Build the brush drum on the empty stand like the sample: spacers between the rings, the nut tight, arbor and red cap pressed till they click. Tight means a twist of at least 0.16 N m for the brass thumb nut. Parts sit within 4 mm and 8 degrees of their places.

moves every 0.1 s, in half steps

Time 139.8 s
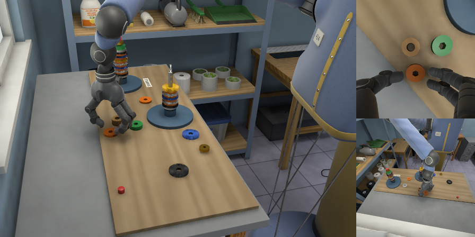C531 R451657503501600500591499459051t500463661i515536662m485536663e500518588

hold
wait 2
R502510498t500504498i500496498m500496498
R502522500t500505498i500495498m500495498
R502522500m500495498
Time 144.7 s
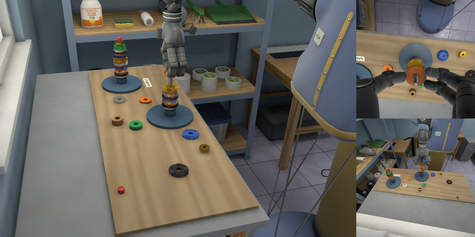C531 R500619532500600500530500405038t500469659i515529660m485530660e524495632

R502554498
R502544498
R502526500
R504510500
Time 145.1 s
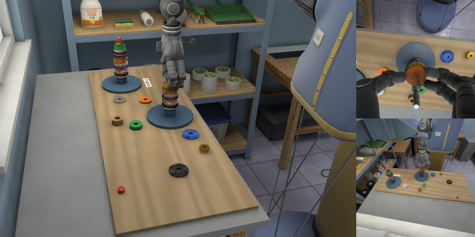C531 R500629532500600500531500405038t500469659i515529660m485530660e520500631

hold
R502498498
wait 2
R502496498t500505498i500496499m500496499
R502494498t500499500i500499500m500499500
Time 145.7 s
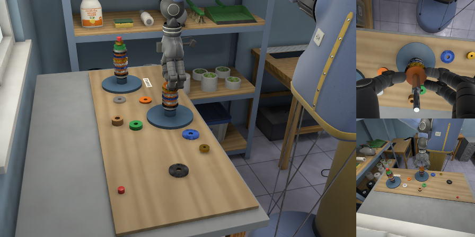C531 R500629532500600500531500405038t500469659i515529661m485530660e520501631

Rt500498500i500502500m500502500
R502492498t500497500i500503500m500503500
R504476498t500496500i500505500m500505500
R504454498t500493506i500511509m500510509
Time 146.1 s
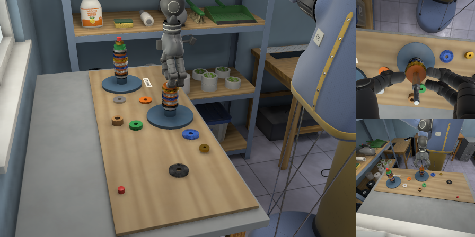C531 R500626532499600500531500405045t500465659i515533661m485533661e521500631

R504424498t500493508e528460508
R504402496502502500500i500506506e536446506
R511398483502508500500e534444498
R520412467500514500500
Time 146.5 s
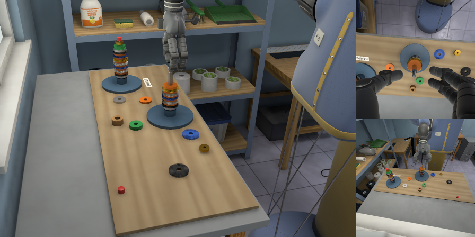C531 R501608530499600500527500404059t500459667i515541669m485541669e528490632

R529450448500524498500
R538488434500534498500
R540518432500540498500t500499500e469504444
R539530436500540500500
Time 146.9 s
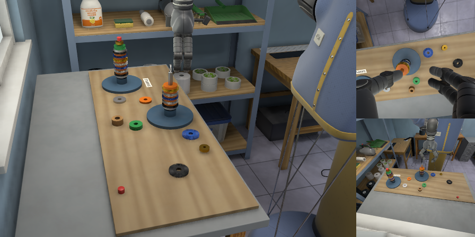C531 R509606518500600500503500400060t500459667i515541669m485541669e525486622

R535540446500540500500
R530550454498538500500
R522560463498538500500
R518570469498540500500e458548464
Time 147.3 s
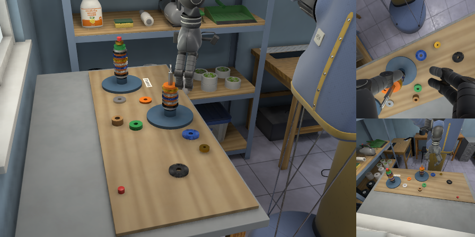C531 R514617509499600501475500403060t500458668i515541669m485541669e517491612

R517580473500540500500e456554466
R515586477498540500500e458560470
R513590479498538500500e458568472
R511590481498538500500e462566472
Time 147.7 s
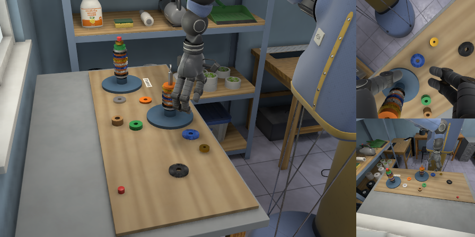C531 R517636505500600501449500414060t500458668i515541669m485541669e509503604

R511592485500534500500
R509588487500526500500
R506572492498516502500
R504552496
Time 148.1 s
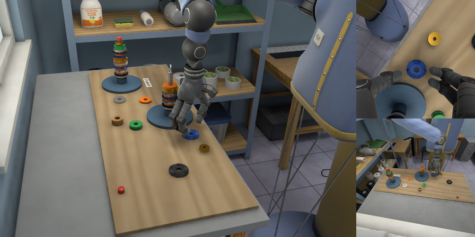C531 R518653503500600500435500424060t500458668i515541669m485541669e502516597

R504528498
R502510498
hold
hold
hold
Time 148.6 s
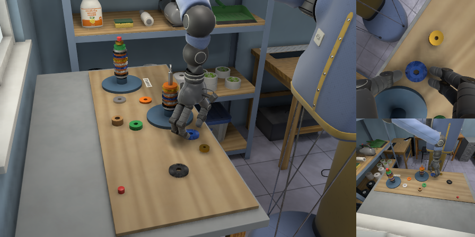C531 R518656503499600500435499424060t500458668i515541669m485541669e501520597

R502512496t500504495i500495493m500495493e496510498
R502524494t500505493e493516490
R502524496i500495493m500495493
R502514498500500500500i500496497m500496496
